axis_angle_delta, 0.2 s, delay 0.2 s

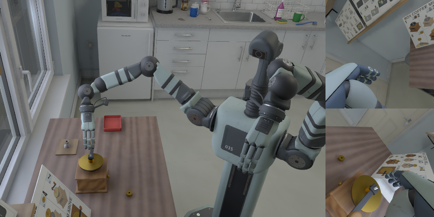R 403 -551 199, 0 1 -100, 70 71 1, 81, tips 13 -26 94, 18 106 94, 3 106 95, -10 106 92. L 452 109 505, 0 0 -100, -100 0 0, 81, tips 13 10 103, 18 -89 104, 3 -89 105, -11 -90 102. Base. Camera 1088 230 1023, -71 -45 -54, -57 82 7

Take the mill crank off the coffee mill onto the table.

right position: 0.3 0.2 -0.2; rotation: -0.84 -0.37 0.40 0.1; thumb: 0.0 0.0 0.0; index: 0.0 0.0 -0.1; middle: 0.0 0.0 0.0; ring: 0.0 0.1 0.0
left position: -0.1 0.0 0.0; rotation: -0.97 0.25 0.01 0.1
base: 0.0 0.0 0.0
